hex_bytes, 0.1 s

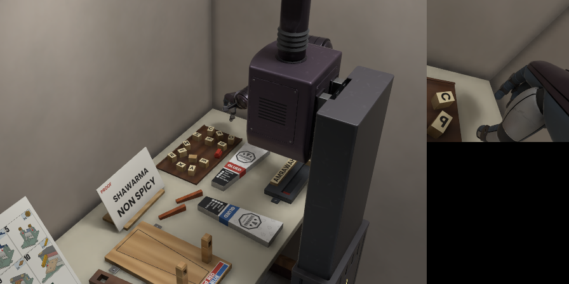R 48 1038 1599, -11 97 23, -34 -26 91, 25, tips 13 13 105, 13 66 105, 5 36 62, -8 34 55, -18 32 50. Base. Camera 1151, 0 59 81, 100 1 0

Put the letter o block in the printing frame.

7E67B88228887B0952B1B800800800800800800800800800800800800800800800800800800
